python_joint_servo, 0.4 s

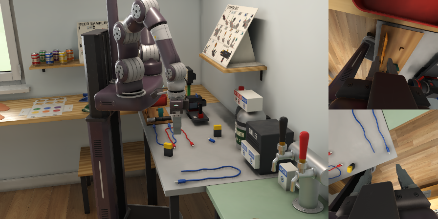R joints 38 -1 44 108 0 29 -45, 291 -367 229, 0 1 -100, 12 -99 -1, 71. L joints 112 28 41 97 -1 26 -1, -48 458 113, 7 -19 -98, 94 35 0, 24. Torso joints 738. Base. Camera 526 -1746 766, -19 93 -31, 98 19 -4
right.servo_j([0.660, -0.013, 0.770, 1.879, 0.007, 0.512, -0.788])
right.gripper.move(0.071)
left.servo_j([1.949, 0.489, 0.714, 1.691, -0.012, 0.456, -0.011])
left.gripper.move(0.024)
torso.move(0.738)
base.move(0.000, 0.000, 0.000)

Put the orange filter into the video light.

right.servo_j([0.660, -0.013, 0.770, 1.879, 0.007, 0.512, -0.787])
left.servo_j([1.947, 0.522, 0.723, 1.668, -0.013, 0.438, -0.012])
left.gripper.move(0.012)
